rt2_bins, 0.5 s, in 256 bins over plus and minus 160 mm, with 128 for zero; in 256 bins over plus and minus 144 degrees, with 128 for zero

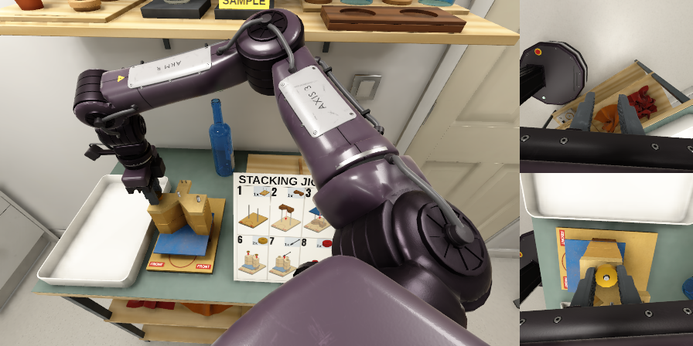R 560 -172 1035, 0 1 -100, 73 -69 0, 27. L 410 251 1031, 0 -1 -100, 100 0 0, 30. Base. Head -49 46. Camera 110 -58 1512, 45 -53 -72, -75 -66 0

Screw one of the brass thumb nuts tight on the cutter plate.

0 128 128 128 128 128 75 213 128 128 128 128 128 128 185 128 128 128 128 128
